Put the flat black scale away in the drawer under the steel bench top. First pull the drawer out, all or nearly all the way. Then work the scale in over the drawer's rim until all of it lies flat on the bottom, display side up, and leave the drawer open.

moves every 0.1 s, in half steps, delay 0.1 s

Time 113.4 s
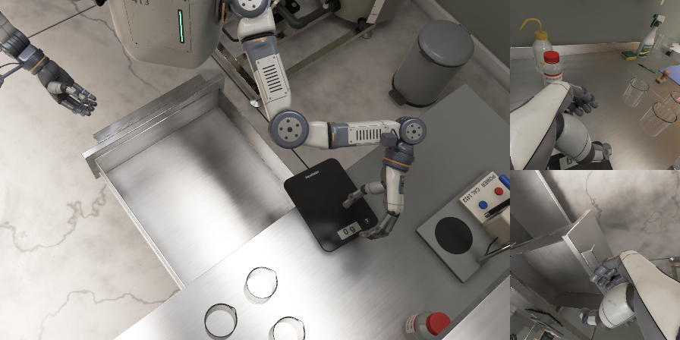C566 R416782418589499455499600495044t515517625i521576625m504576625r487577622l472579610e357694451 L580752335433568468458501591060t514491624i521416625m504416625r487415622l473413609e539721373

L502500501e506438477
L501500502502500501500e509436482
Le512436487
L497504512501496504500t501494500i500505500m500505500r500505500l500504500e515440492
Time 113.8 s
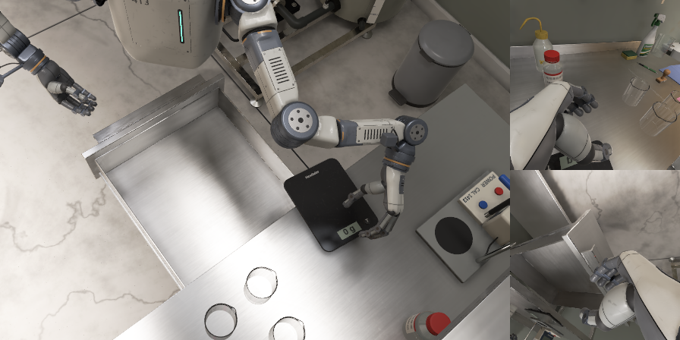C566 R416782418589499455499600495044t515517625i521576625m504576625r487577622l472579610e357694451 L580751335433568469458500591060t514491624i521416625m504416625r487415622l473413609e540711370

L491510531502486515500e511462497
L489512547504478524500t500494500i500505500m500505500r500505500l500504500
L488512553503476528500t500500501i500501500m500501500r500505500l500505500e508488502
L488512553503476528500t500492500i500504500m500502500e519476505
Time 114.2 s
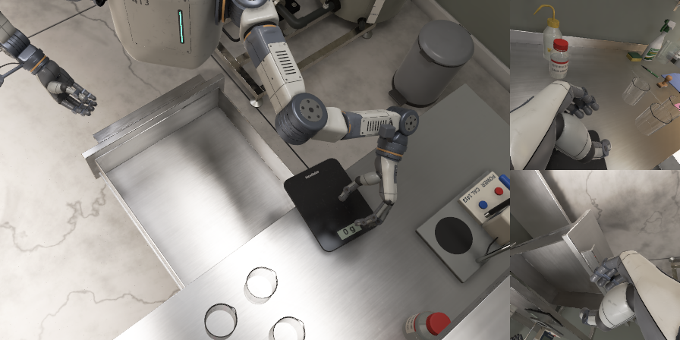C566 R416782418589499455499600495044t515517625i521576625m504576625r487577622l472579610e357694451 L578753342429559462448493585049t515485624i521421625m504421625r487420622l473418610e542703369

L488514553503478528500t500498500i500503500m500503500l500502500e528468510
L488514553503478528500t501492499i500505500l500501500e535470516
L485514554502476530500t500502500i500501500m500501500e542468522
Re499500502 L486514552501476527500i500499500e546468527
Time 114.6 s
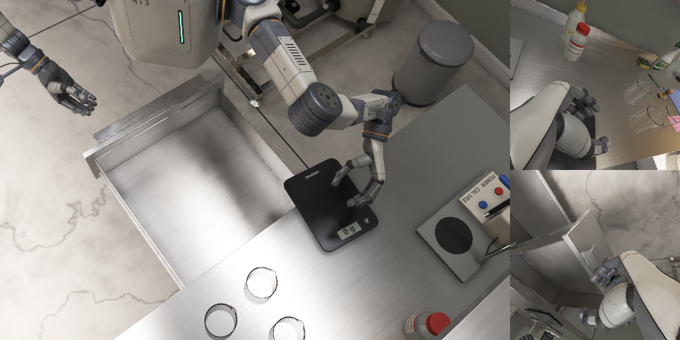C566 R416781418589499455499600495044t515517625i521576625m504576625r487577622l472579610e357693451 L576755354426545449436479574040t515480624i521425625m504424625r487423622l473421610e548697371

L486514552501476527500e547474532
L486512552503478528500i500499500e550478539
L485512554503478528500e554474546
L483512553503476528500e554478552
